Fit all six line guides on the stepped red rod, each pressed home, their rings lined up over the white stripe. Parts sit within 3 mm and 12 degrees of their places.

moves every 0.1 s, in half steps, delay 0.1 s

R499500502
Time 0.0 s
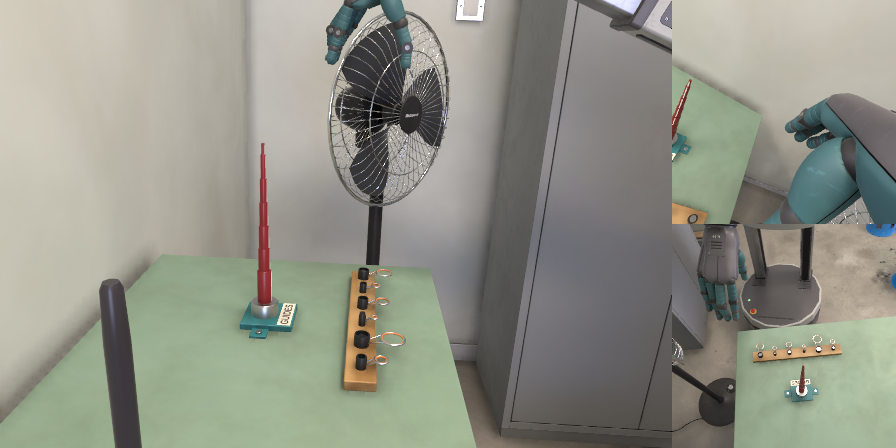C518 R511508464501600500403501526093t515490622i521603619m504605623r487605619l472601598e561467457

Rm500499500
Ri498500500m500485501r500493502l500498501
Ri496500500m500461494r500464501l501481507
Ri495500500m501442477r501442485l504457503
Rm502448465r503438464l509439482
Rm502469470r504460461l509450468
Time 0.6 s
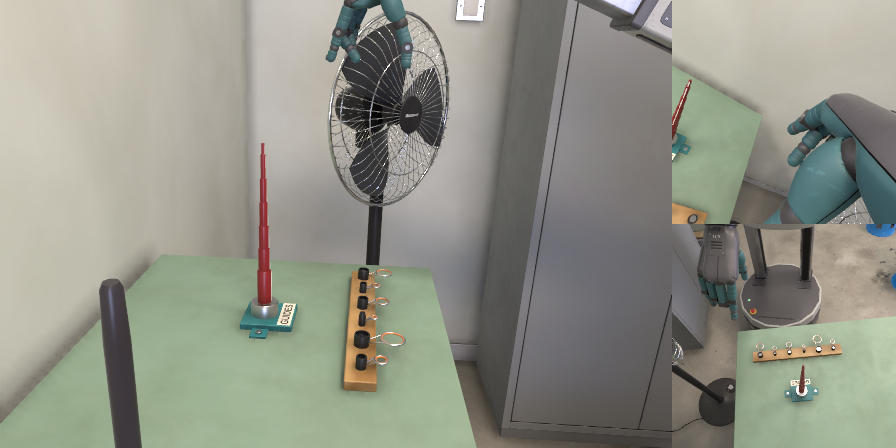C518 R511508464500600500403500526075t515490622i517603619m505557612r487560616l473572605e561467457

Ri499500500m501488483r503482471l507473470
Rm501496493r501495487l503492483
Rr500498494
R498508495498504499500t500504500i500497501l501499497
R497522483495512497500t500508500i500494502r500500498
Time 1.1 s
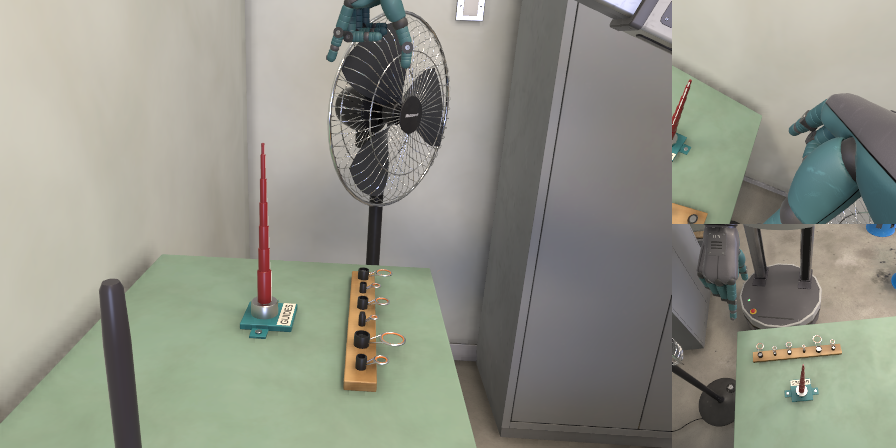C518 R511508463500600500403500526065t515490622i516603619m506536587r491531579l481533572e561467457

R495538469491522496500t500510500i499491503
R494552454488530496500t500511500i499490503
R494560445488534496500t500511500i499489502
R496562445488536496500t500511500i500489502
R498562445488538496500t500510500i500489501
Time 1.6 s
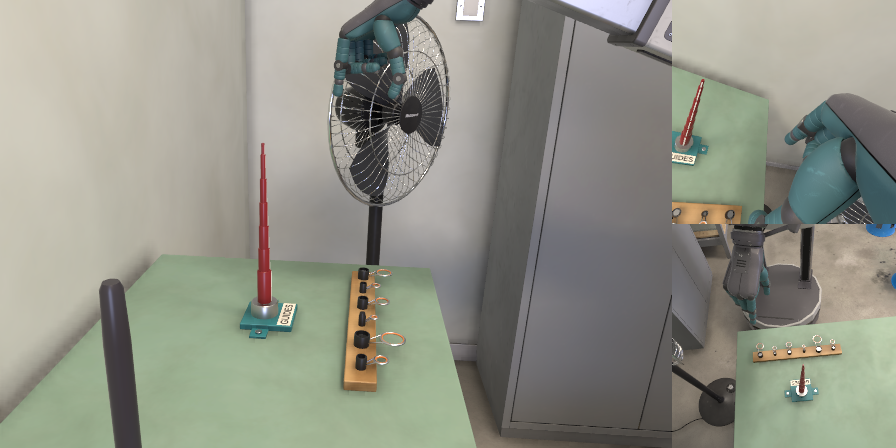C518 R510520452503600491412507548043t515505622i515589622m506536587r491531578l481532571e559475447

R500560446489538499500t500508500i500490501
R502558447493538501500t500506500i500490500
R502558445495538502500t500504500i500490500
R504558446496538504500t500505500
R505556449496538507500t500506500
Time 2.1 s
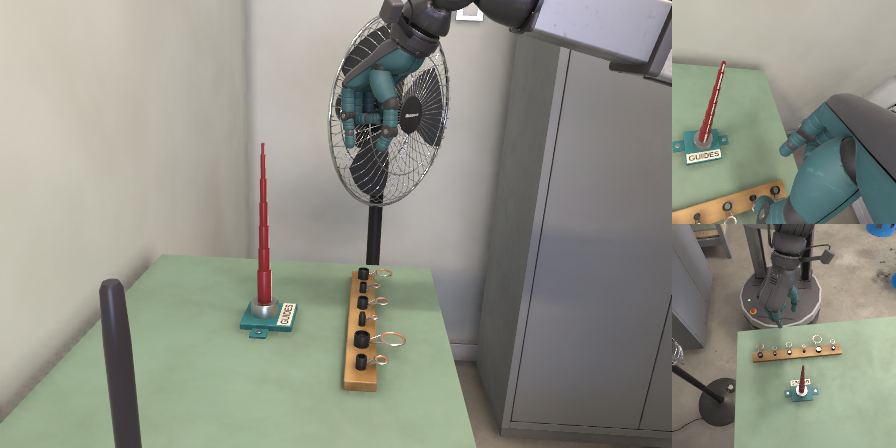C518 R510536437497599484434510574024t515516622i515574623m506536587r491531578l481532571e557487431

R508554453496538509500t500507500
R511552452497538510500t501509498i502486498m500500498r500499498l501500499
R512550453498538513500t500497500i500499500m500501500r500500499l501500500
R512548453499536515500t500498500i500502500m500500501
R515544456500536518500t500500501
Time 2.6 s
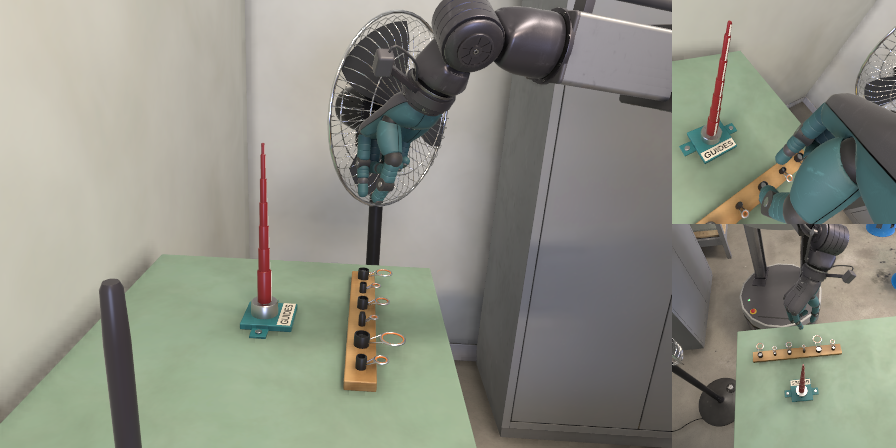C518 R513550424482597485462507592014t515522622i516566623m507536586r491531578l482532570e559501414

R517542457500534518500t500503500
R519540458501532521500
R518538460500532522500
R518532464500528522500
R516528468501524521500
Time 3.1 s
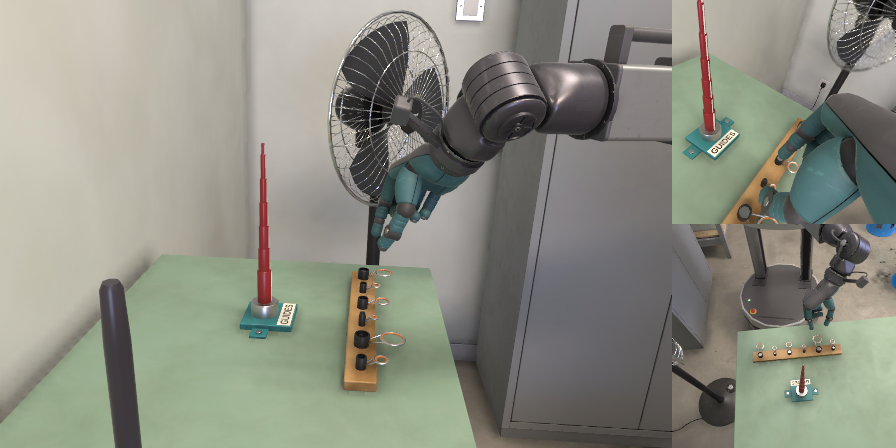C518 R517560413461592495490502600015t515524622i515571623m506536587r491531578l482532570e565514398

R512520475501518516500
R509514482501512512500
R506508492500508509500
hold
hold
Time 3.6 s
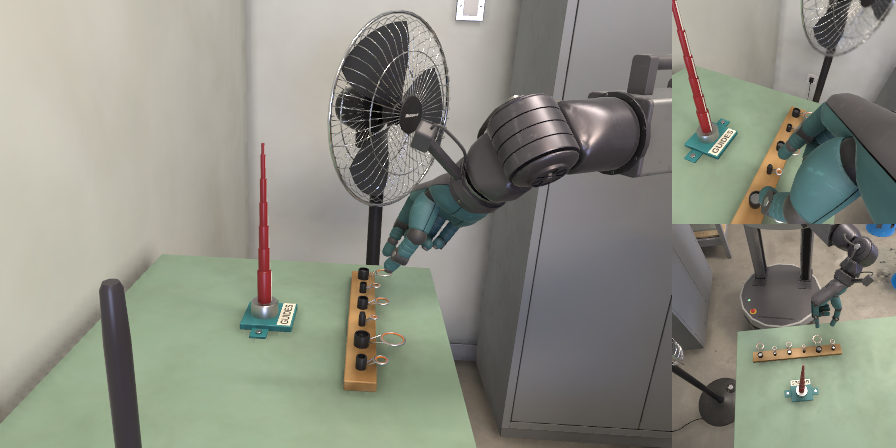C518 R519564408449586502503500600015t515524622i515571623m506536587r491531578l482532570e569521389

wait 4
R498500504
hold
hold
R499504502
R495520506
R488542510
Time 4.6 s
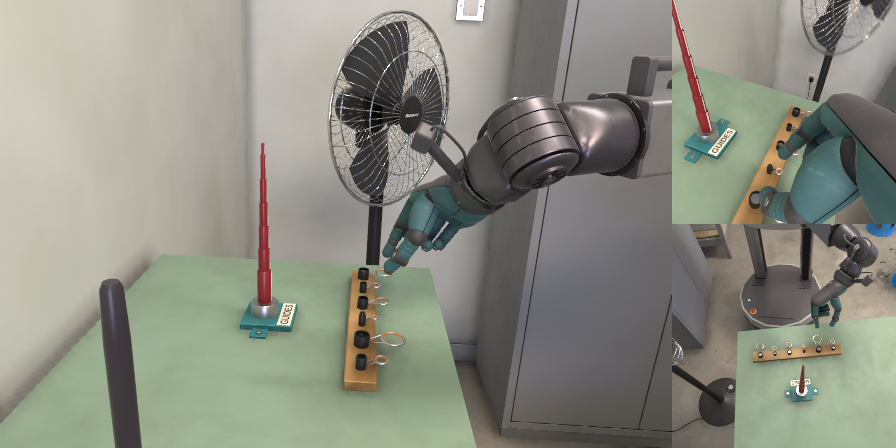C518 R519565408449586501503500600015t515524622i515571623m506536587r491531578l482532570e569521389

R484566514
R484582514
R487580513
R491566509
R497546505
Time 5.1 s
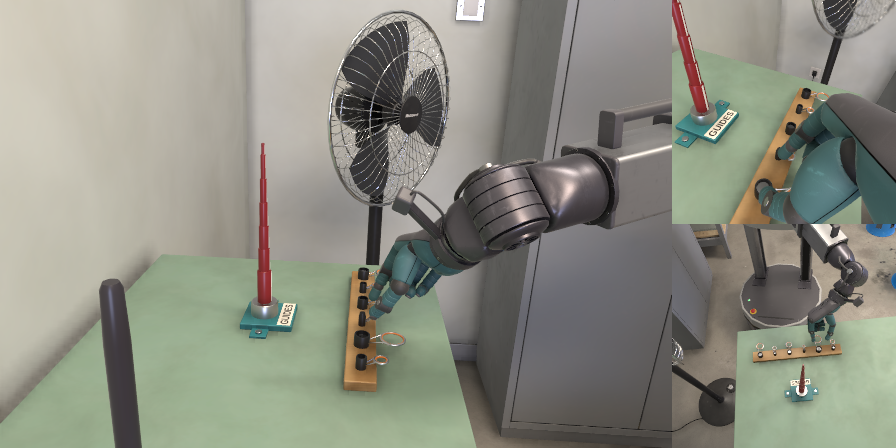C518 R516583411449586502503500600015t515524622i515571623m506536587r491531578l482532570e566535391

R498530504
R499514502
R499504502
hold
hold
R493514501498502499500t500504500i500499500
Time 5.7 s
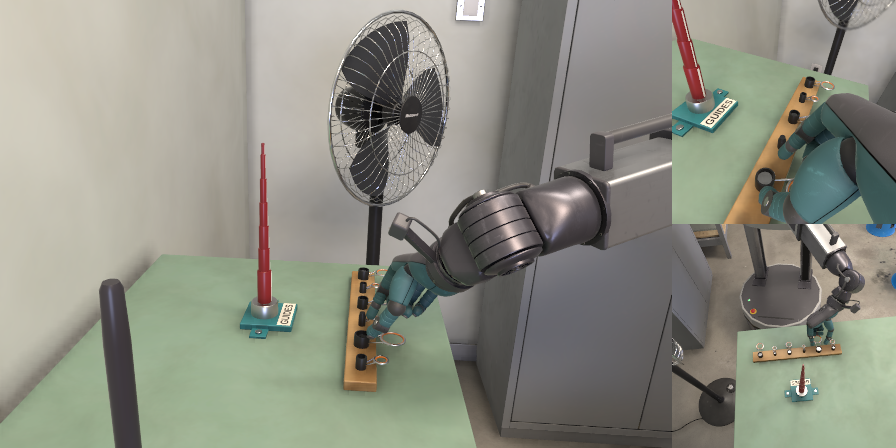C518 R515588411449586501503500600015t515524622i515571623m506536587r491531578l482532570e566541392

R487528500t500505500i500497500
R484530501
R487520503t500504500i500497500
R494510504t500504500i500497500
R497504501t499504500i500496500
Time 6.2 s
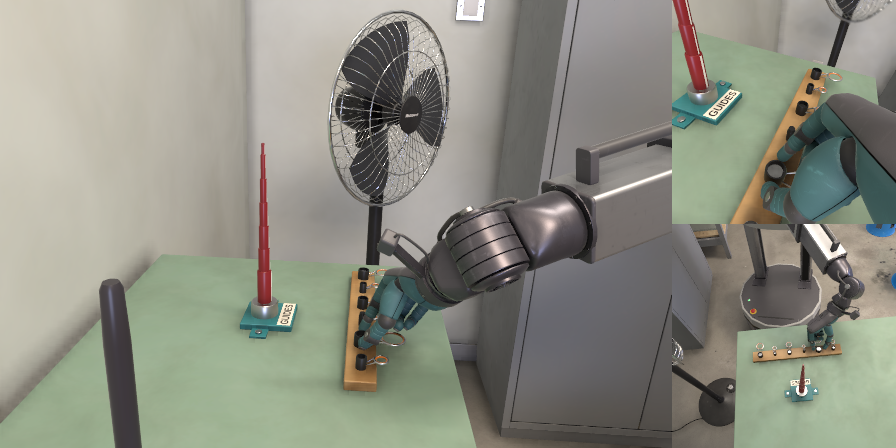C518 R513594411450586501504501600009t516529622i516568623m507536587r491531578l482532570e562546391

Rt499504500i500496499
Rt499504500i500495499
Rt500502499i500497499m500500499
Rt501507497i501491499m500499497r500499498l501500498
Rt502513495i502486497m500498496r500499496l502499496
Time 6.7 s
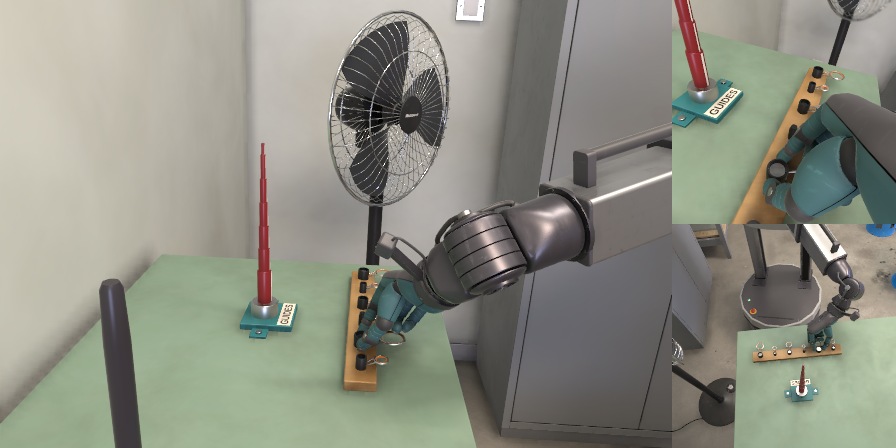C518 R512594411450586501504501600004t515532622i515565622m507536587r491531578l482532570e562546391

Rt502514495i503484497m500498496
Rm500498496r500499496l502500496
R499500502m500498496r500499496l502500496
Rm500498496r500499496
Ri501486497m500499496r500499496l501499496
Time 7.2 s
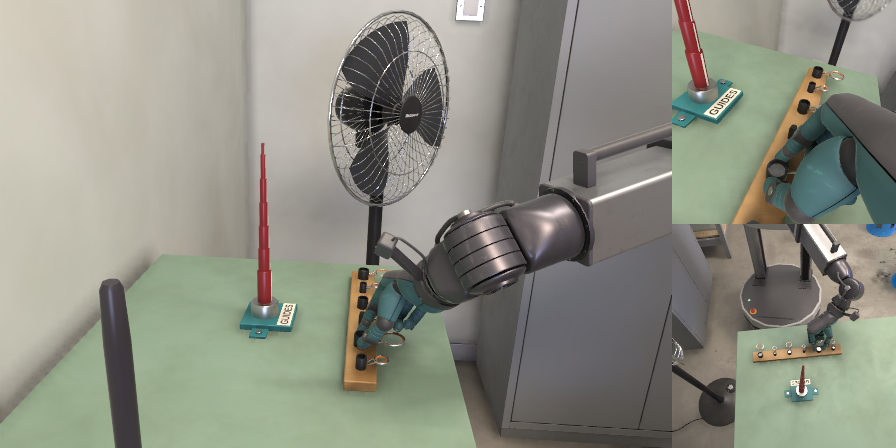C518 R512594411450586501504501600000t515533622i517563623m507533581r492530573l483531565e562546391

Rm500499496r500499496l500499496
Rt502514495m500499496r500499496
R499498502m500499496r500499496l500500497
R499490502m500499496r500499496
R499478502
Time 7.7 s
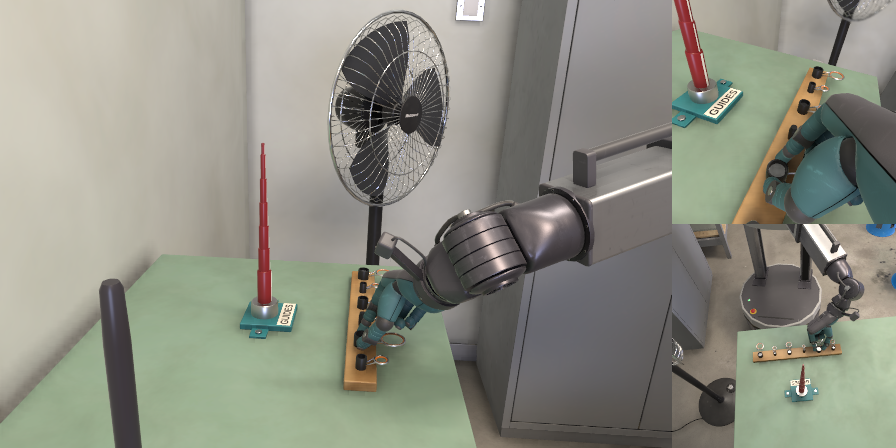C518 R512594411450586501504501600000t515533622i516563622m507532575r492528568l483530559e562546391

R498448504m500500497r500500497l501501499
R495420506
R485404517
R473402527i501488497m500501498r500501498
R464404536
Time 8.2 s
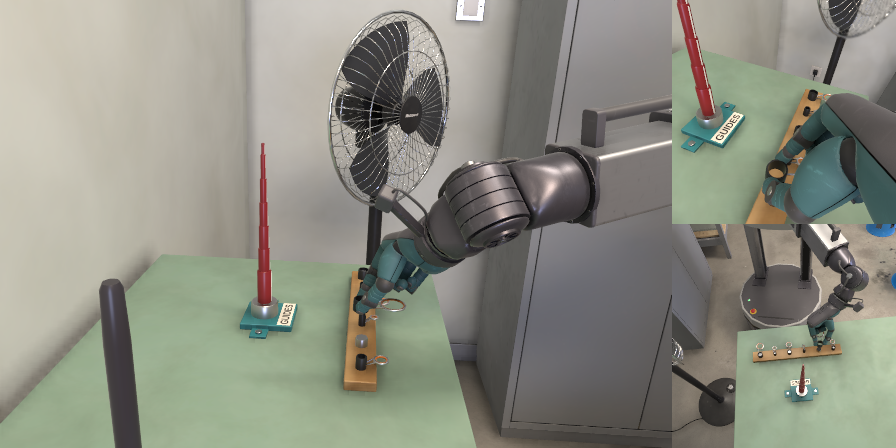C518 R511579412450587501504501600000t516532622i516563622m507531571r492528565l484531557e561533393

R460408540
R456410543
R456410543502502501500
R458408544
R456410543
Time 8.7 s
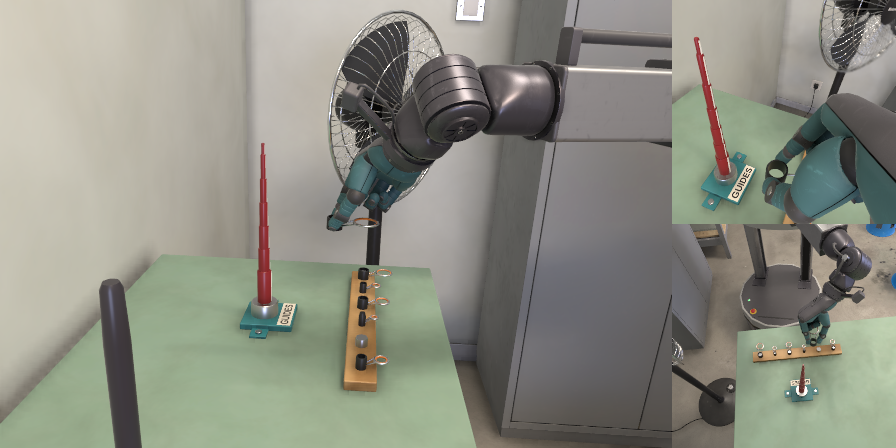C518 R501555422450587502504501600000t516532622i516563622m507532570r492529565l484531556e552513400

R452412543
R447416539
R446434529
R449456517
R459474511
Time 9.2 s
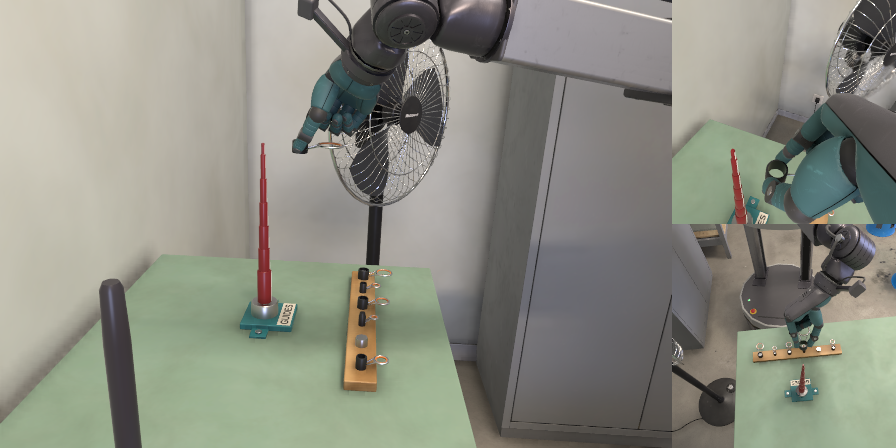C518 R488533432450587502504500600000t516532622i516563622m507532570r492529565l484531556e539494408

R471486508
R485494504
hold
hold
hold
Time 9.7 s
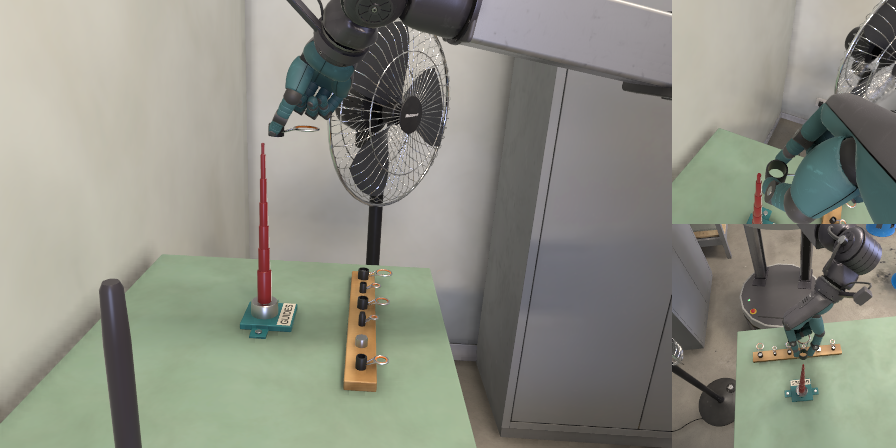C518 R482529433450587502504500600000t516532622i516563622m507532570r492529565l484531556e533491409

R491500505498490499500
R481500506498482499500
R476500508499478497500
R477504506499480497500
R484514505498488499500
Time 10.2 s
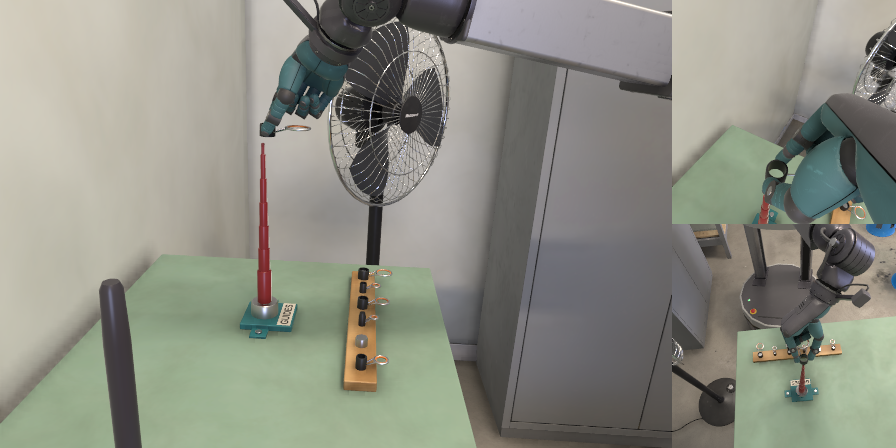C518 R478529433451587496492501600000t516532622i516563622m507532570r492529565l484531556e532491412

R494526504
R499542502t500515495r500500498
R501558503
R501572503
R499580502
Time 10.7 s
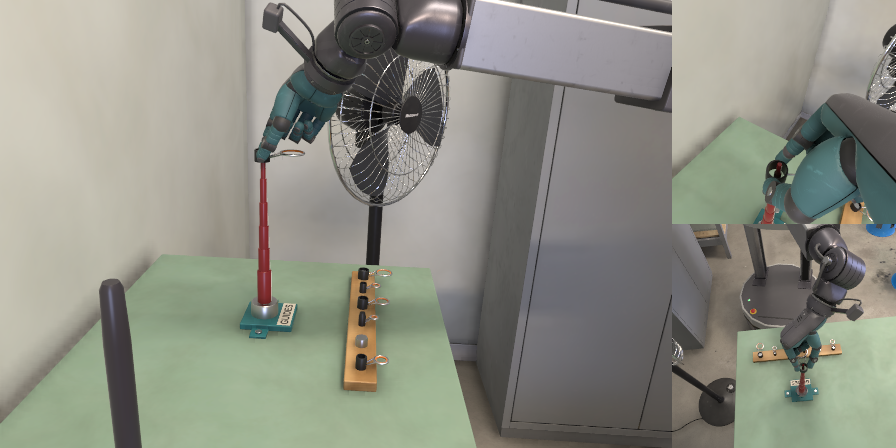C518 R477540433452587493489502599000t515532622i516563622m507532570r492529565l484531556e532498414

R499584502
R499584502
R499578502
R501568503
R501552503
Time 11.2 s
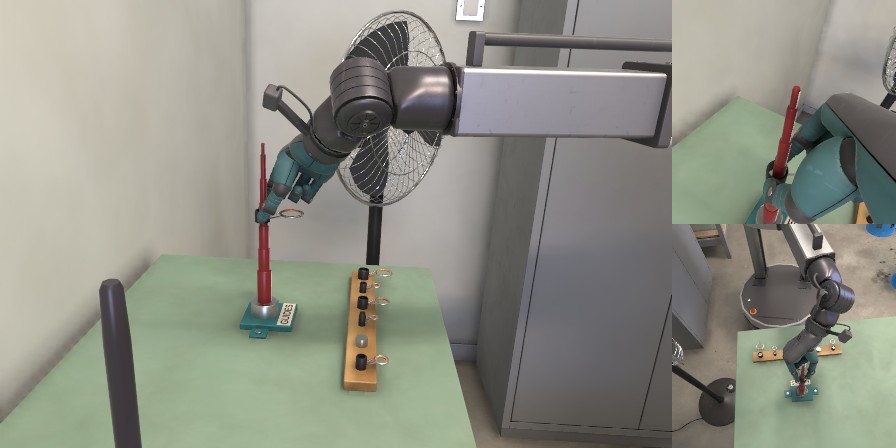C518 R477561433451587493489501599000t515532622i516563622m507532570r492529565l484531556e532516414

R501538503
R499526502
R500520500
R500516500
R499512502
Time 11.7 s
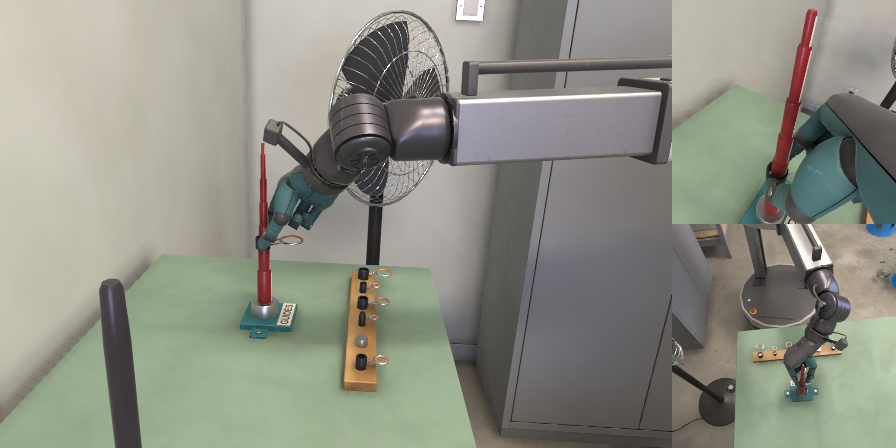C518 R477570433452587493489502599000t515532622i516563622m507532570r492529565l484531556e532525414

R499508502
hold
R499500502
hold
R499502502t503515494
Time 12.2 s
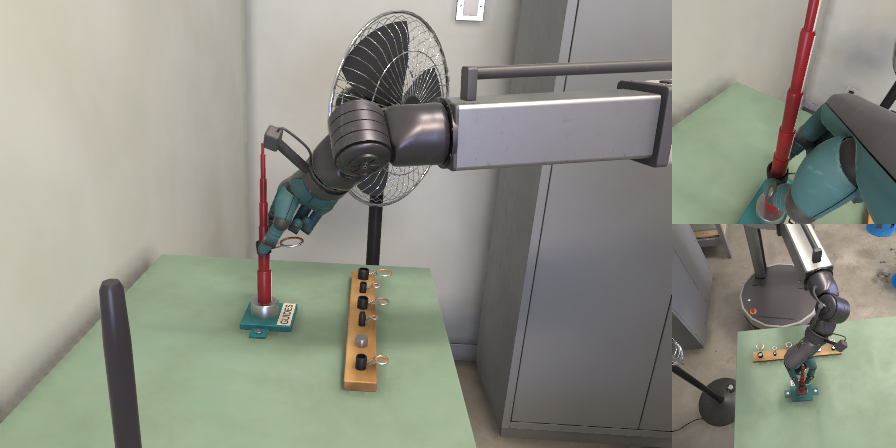C518 R477571433452587493489502599000t514532622i516563622m507532570r492529565l484531556e532526414

R499512502500504500500
R499522502500508500500
R500526500500510500500
R500524500500510500500
R499518502500508500500
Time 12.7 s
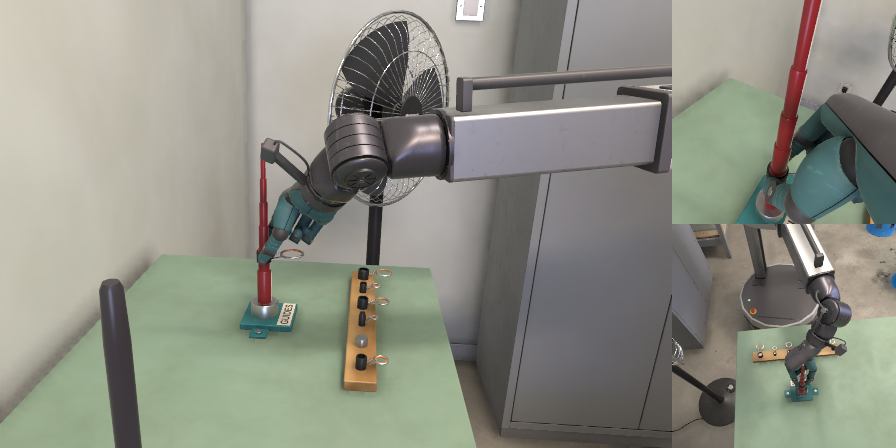C518 R477575433451587496495501600000t515533621i516563622m507532570r492529565l484531556e531529412

R499514502
R499508502
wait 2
Rt501511496i501490498
Rt500504499i500497499r500500499
Rt500499500i500501500r500500501l500500501
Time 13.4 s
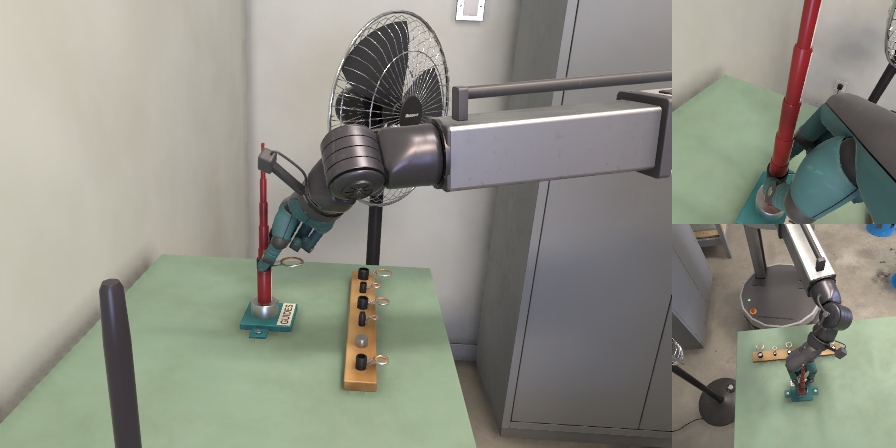C518 R477578433451587498497501600000t515532621i516563622m507532570r492529565l484531556e530532411

Rr499500500l500500499
Rt500499500r500500499l500500499
Rt500499500i500501500r500500499l501500500
R499500502t500497500i499502501l500500501
Rt500493500i499507501m500500504r500500503l500500505
Rt500494500i499505500m500501507r500499505
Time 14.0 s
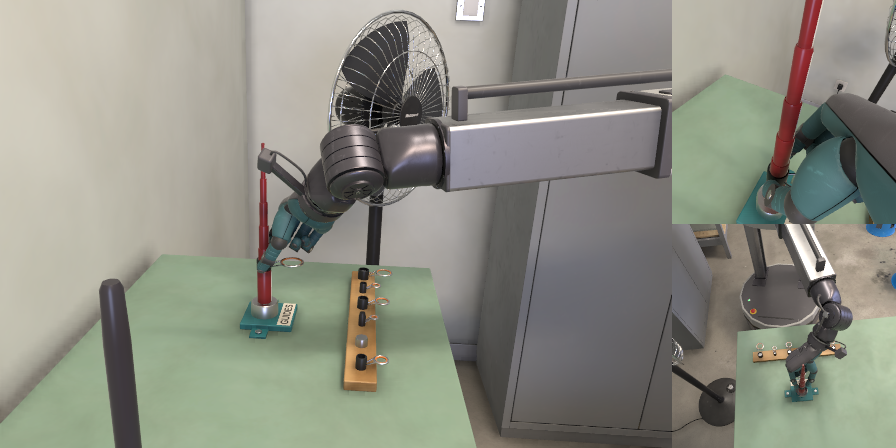C518 R477578433451587498497501600005t515529622i515566623m507532570r492529565l483531556e530532411

Ri500503500m500503512r499502509l499500507
Rt500499500r499502507l499501509
Rr499503507l499501509
R499498502m500501503
R500492500499508493500m499501503r500501503l500501504
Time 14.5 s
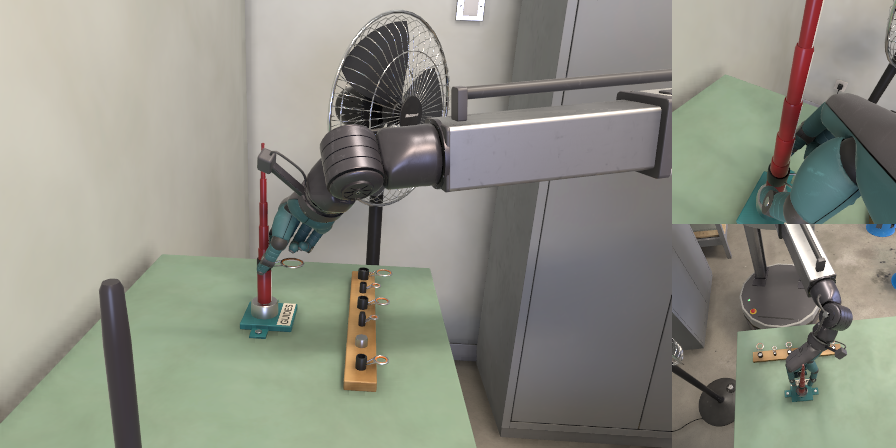C518 R477578433451587498497501600014t515524622i515571623m507535582r491531576l482532568e530532411

R499488497500516487500
R498486495501518485500m500501503
R497484496502518487500
R498488499500512491500
R500496500m500500501
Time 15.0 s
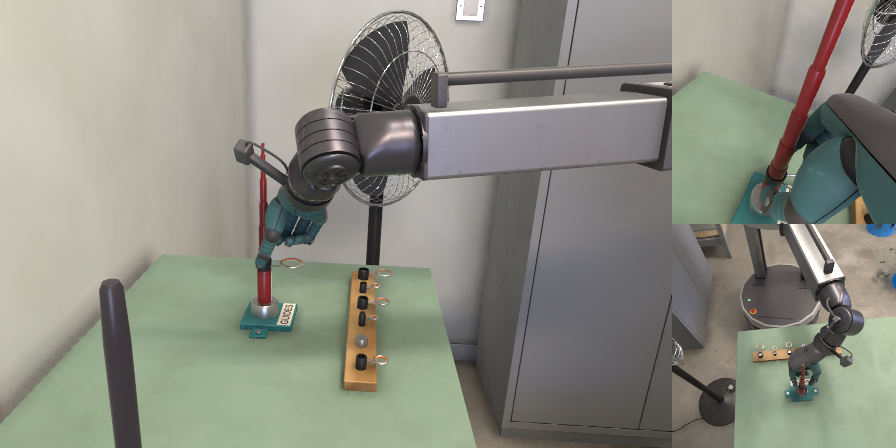C518 R477575433460592504510500599014t515524622i515571623m507536586r492531578l482532570e522528408

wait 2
Rt500501500
Rt500504500i500496500
hold
R501500503t500504500i500496500
Rt500504500i501495499
